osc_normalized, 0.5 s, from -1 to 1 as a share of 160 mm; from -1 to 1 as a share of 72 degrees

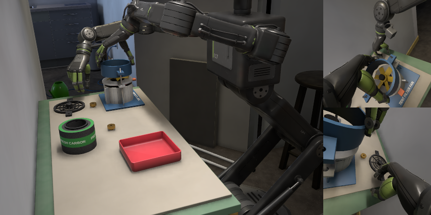R 604 -255 51, 0 3 -100, 57 82 3, 34, tips 15 22 124, 24 71 125, 6 71 125, -10 40 66, -21 39 59. L 476 -154 164, 0 0 -100, -91 42 0, 96, tips 16 17 120, 21 -111 121, 3 -110 123, -12 -106 121, -28 -103 103. Base. Camera 672 1103 486, -26 -89 -38, -95 30 -4

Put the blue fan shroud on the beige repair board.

[0.000, 0.000, 0.000, 0.000, 0.000, 0.000, 0.28, 0.000, 0.000, 0.000, 0.000, 0.000, 0.000, 0.000, 0.000, 0.000, 0.000, 0.000, 0.000, 0.000, 0.000, 0.000, 0.004, 0.005, 0.255, 0.000, 0.000, 0.000, -1.00, -0.009, 0.003, 0.002, 0.000, 0.000, 0.000, 0.000, 0.000, 0.000, 0.000, 0.000, 0.000, 0.000, 0.000, 0.000, 0.000, 0.000, 0.000]
